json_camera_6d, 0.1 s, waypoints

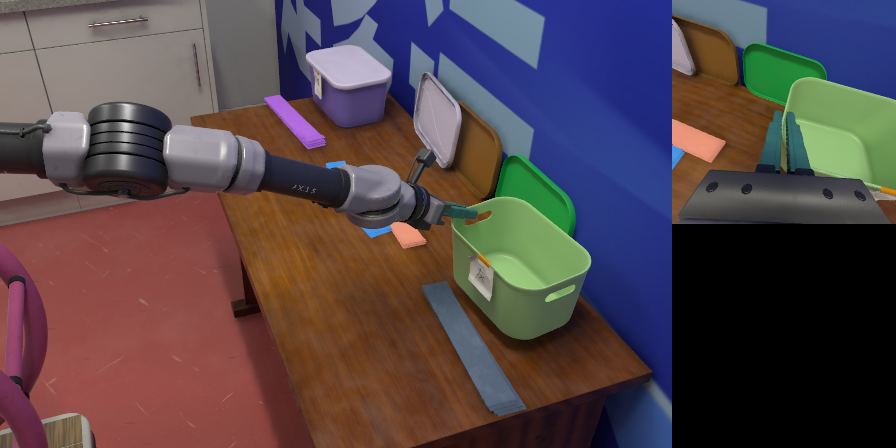R 241 -21 1253, 75 9 65, 57 41 -71, 6. Camera 1626, -1 -81 -59
{"arm": {"position": [0.241, -0.021, 1.253], "rotation": [0.335, -0.907, -0.257, 0.568, 0.411, -0.713], "gripper": 0.006}}

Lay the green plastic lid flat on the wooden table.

{"arm": {"position": [0.213, -0.022, 1.244], "rotation": [0.234, -0.953, -0.191, 0.768, 0.302, -0.565], "gripper": 0.000}}
